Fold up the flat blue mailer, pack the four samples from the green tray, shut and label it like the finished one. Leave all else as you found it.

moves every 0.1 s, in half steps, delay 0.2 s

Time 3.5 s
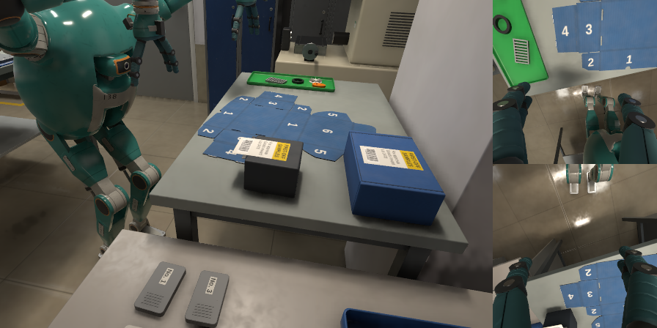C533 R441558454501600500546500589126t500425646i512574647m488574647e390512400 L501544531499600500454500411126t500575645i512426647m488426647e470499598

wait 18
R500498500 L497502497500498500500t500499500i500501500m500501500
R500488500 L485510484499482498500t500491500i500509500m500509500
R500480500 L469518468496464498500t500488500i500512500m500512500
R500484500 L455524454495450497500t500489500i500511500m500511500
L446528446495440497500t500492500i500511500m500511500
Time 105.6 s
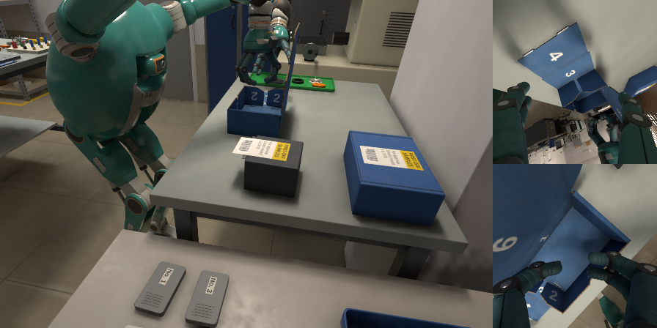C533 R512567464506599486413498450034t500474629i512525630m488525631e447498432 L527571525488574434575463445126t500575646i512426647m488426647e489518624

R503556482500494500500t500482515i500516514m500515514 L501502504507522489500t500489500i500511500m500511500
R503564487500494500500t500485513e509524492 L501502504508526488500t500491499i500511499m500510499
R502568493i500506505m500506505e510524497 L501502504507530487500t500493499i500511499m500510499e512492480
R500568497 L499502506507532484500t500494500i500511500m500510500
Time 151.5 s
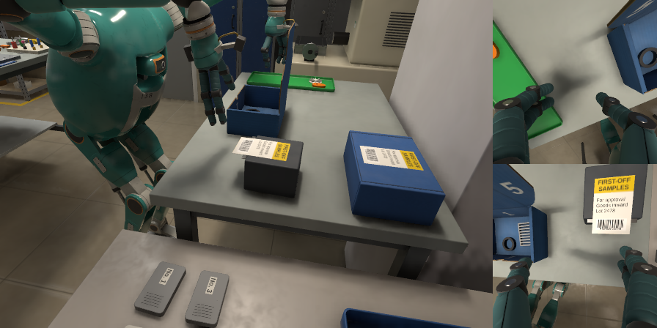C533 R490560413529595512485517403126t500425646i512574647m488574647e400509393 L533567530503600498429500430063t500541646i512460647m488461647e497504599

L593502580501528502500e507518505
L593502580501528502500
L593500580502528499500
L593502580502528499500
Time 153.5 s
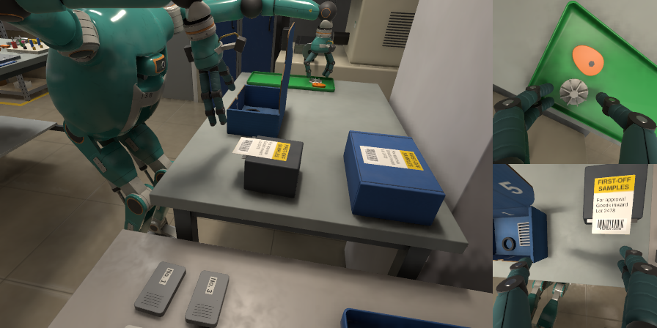C533 R490560413529595512485517403126t500425646i512574647m488574647e400509393 L579591569500600499405499469063t500541646i512460647m488461647e507529590

hold
L500500500
hold
Lt500492500m500506500
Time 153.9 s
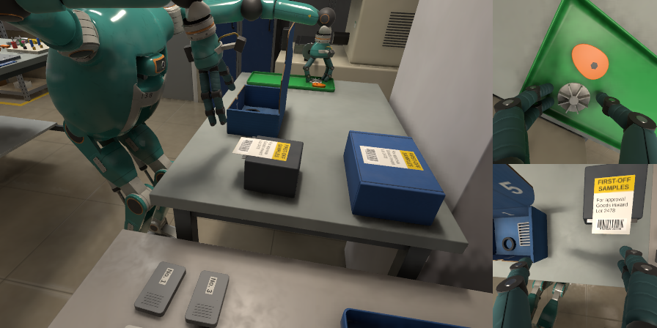C533 R490560413529595512485517403126t500425646i512574647m488574647e400509393 L579593569500600499405500469063t500541646i512460647m488461647e507530591

Lt500493501m500504501
Lt500493501m500504501
Lt500493500m500504501
Lt500493500m500505500
Lt500492500m500506500
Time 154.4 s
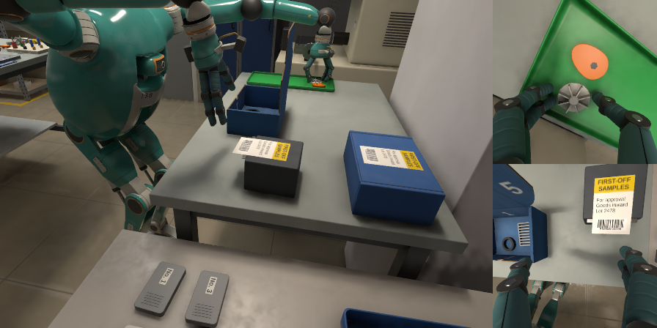C533 R490560413529595512485517403126t500425646i512574647m488574647e400509393 L579593569500600499405500469053t500533646i512460647m488465647e507530591

Lt500492499m500507499
Lt500492499
Lm500508499
hold
Lt500494499
hold
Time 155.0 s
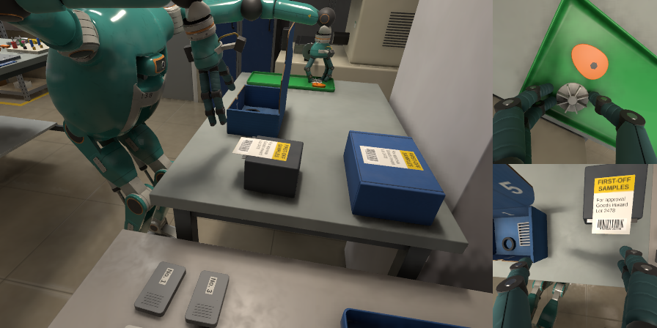C533 R490560413529595512485517403126t500425646i512574647m488574647e400509393 L579593569500600499405500469050t500529647i512460647m488464648e507530591

hold
L500472500
L499438498
L493406495499498498500
L484396487499496498500e484440503
L466424471497490497500e479440528
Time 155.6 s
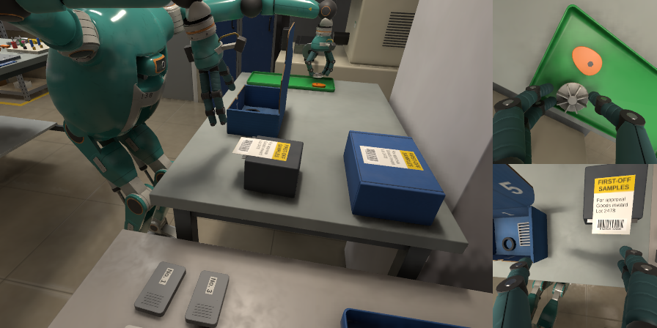C533 R490560413529595512485517403126t500425646i512574647m488574647e400509393 L578581569501600498405500469050t500529647i512460647m488464648e506524591

L448462455496486495500e474458554
L437480448496482495500e473468555
L424486435493478495500e472468548
L410492424492474493500
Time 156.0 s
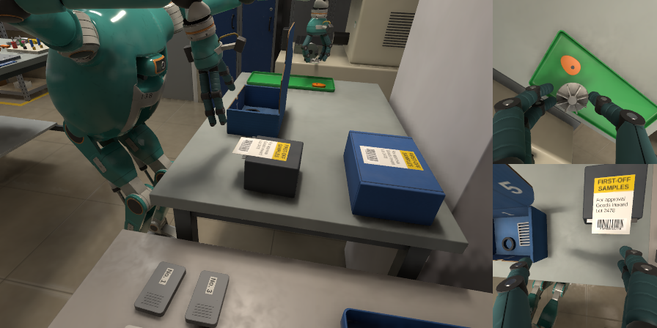C533 R490560413529595512485517403126t500425646i512574647m488574647e400509393 L568569560504600497409503459050t500529647i512460647m488464648e501513600

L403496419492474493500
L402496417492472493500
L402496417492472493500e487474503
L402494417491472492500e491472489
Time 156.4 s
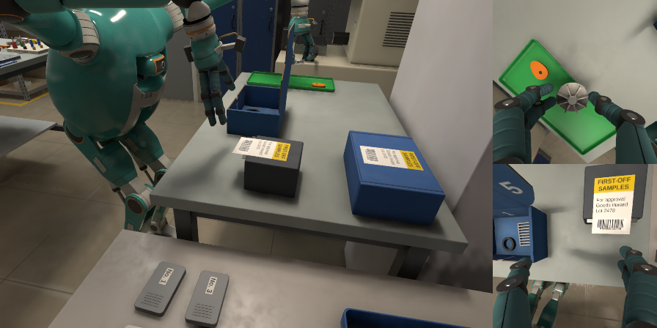C533 R490560413529595512485517403126t500425646i512574647m488574647e400509393 L548568543512599493419505442050t500529647i512460647m488464648e496508607

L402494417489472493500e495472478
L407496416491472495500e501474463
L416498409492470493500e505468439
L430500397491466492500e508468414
